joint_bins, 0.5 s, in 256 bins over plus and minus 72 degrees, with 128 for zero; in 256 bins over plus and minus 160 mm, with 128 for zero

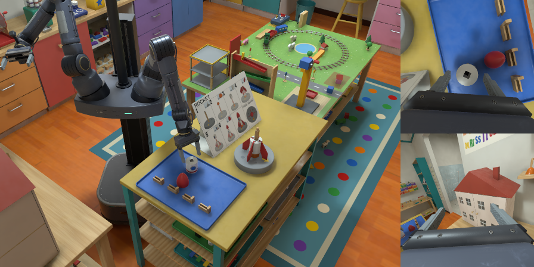R joints 16 -28 -77 125 55 84 51, 186 -437 430, 98 18 -7, 18 -98 -10, 110. L joints -2 44 -40 121 -31 -8 45, 399 396 89, 27 21 -94, 62 -78 0, 78. Torso joints 578. Base. Camera 1674 497 1328, -76 -3 -65, -5 100 0

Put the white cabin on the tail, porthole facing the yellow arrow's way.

128 128 128 128 128 128 128 255 132 143 128 123 128 118 134 88 128 128 128 128
